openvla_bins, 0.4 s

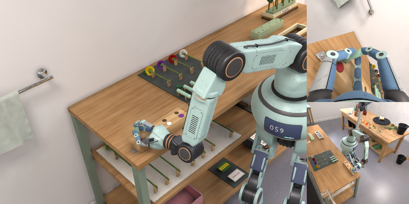R -63 106 1420, -77 -25 58, 46 -86 23, 16, tips 0 -16 146, 13 7 146, -14 8 146. Base. Camera 1001, -10 -80 -59

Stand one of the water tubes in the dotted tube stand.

130 133 131 131 126 130 1 127 128 128 129 128 128 128 128 128 128 128 128
